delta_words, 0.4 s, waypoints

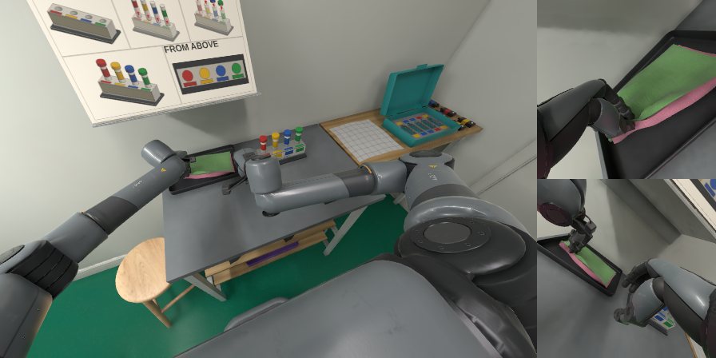R -82 466 405, -10 96 26, -35 -28 89, 44, tips 17 17 123, 26 77 125, 6 77 125, -13 40 66. L -339 584 511, -2 100 -1, 21 -1 -98, 0, tips 17 -35 124, 24 -50 125, 6 -50 125, -13 -41 57. Base. Head -22 51. Camera 1411, 0 78 63, 100 0 0

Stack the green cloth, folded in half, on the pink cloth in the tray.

R right 0t500501500i500499500m500500500r500500500 L right 1 up 2 near 4 open 17t500509500i501485500m500485500r500503507 B500500500
